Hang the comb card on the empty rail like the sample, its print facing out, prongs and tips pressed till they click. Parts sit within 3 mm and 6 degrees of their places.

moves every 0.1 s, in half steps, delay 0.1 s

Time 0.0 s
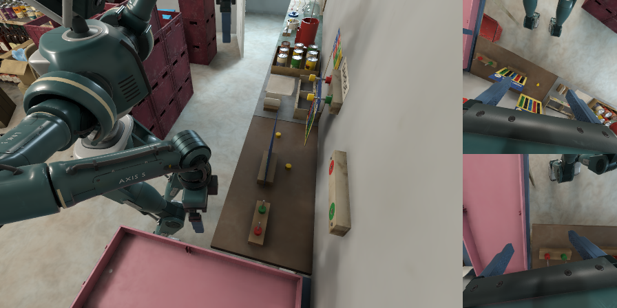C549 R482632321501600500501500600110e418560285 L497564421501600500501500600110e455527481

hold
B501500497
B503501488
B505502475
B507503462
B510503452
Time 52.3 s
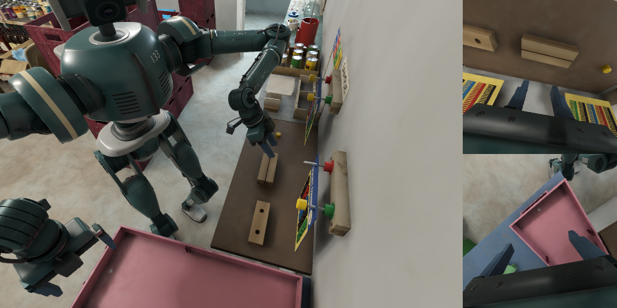C549 R422632286501600500565500576110e350560299 L536643380552585486526500597044e539584455

L532530594508500532500
L532532594510500529500
L530532596510500529500
L530530596508500532500
L530528592508500530500
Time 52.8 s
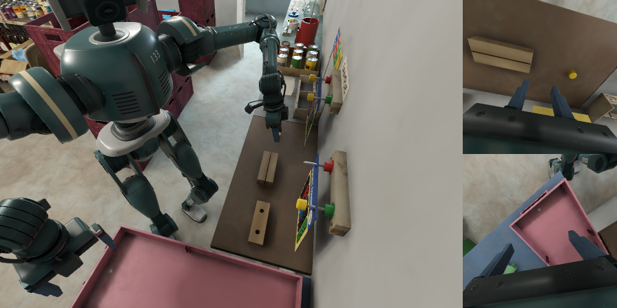C549 R422632286501600500565500576110e350560299 L545652409522597494527500596044e531587484

L527528582508500526500
L523526569507500522500
L515522549505500518500
L510518531505500510500
L505512516502500504500
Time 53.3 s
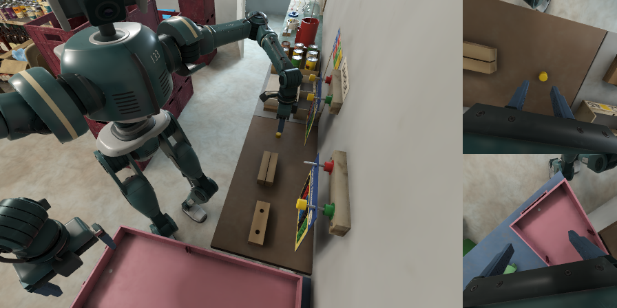C549 R422632286501600500565500576110e350560299 L551659427501600499527501596044e524588496

L500508504
L500504500
hold
hold
L500510500500500500492
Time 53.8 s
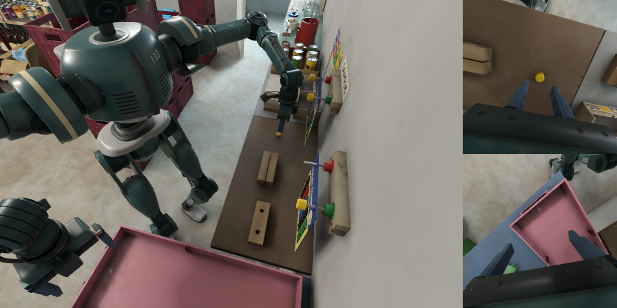C549 R422632286501600500565500576110e350560299 L552660428500600500527500596044e523588496

L498522498
L496536498
L496544498e509504487
L496544498e509502487
L500536498
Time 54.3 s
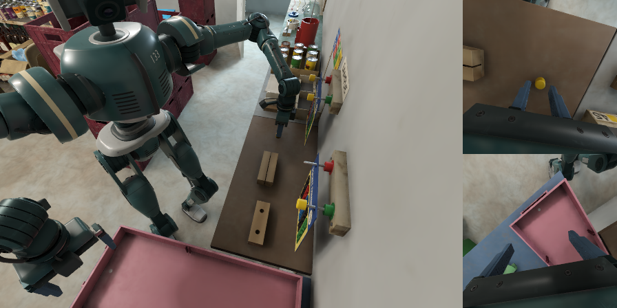C549 R422632286501600500565500576110e350560299 L551668428500600500527500596036e525589494

L500524500
L500514500
hold
hold
L498500500500500500464
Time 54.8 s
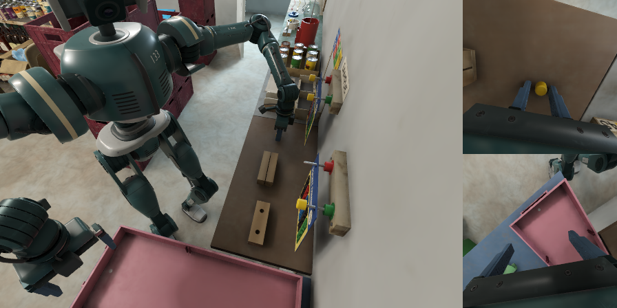C549 R422632286501600500565500576110e350560299 L551673428500600500527500596036e526590492

hold
hold
hold
hold
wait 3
L500492500
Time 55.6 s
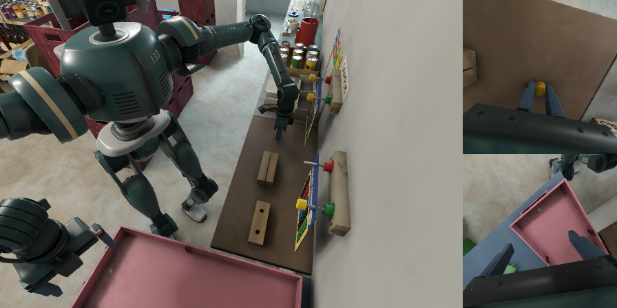C549 R422632286501600500565500576110e350560299 L551673428500600500527500596021e526590493

L500482496
L499468486500500494500
L496456472497500488500
L491446452495500482500
L488440437495500478500
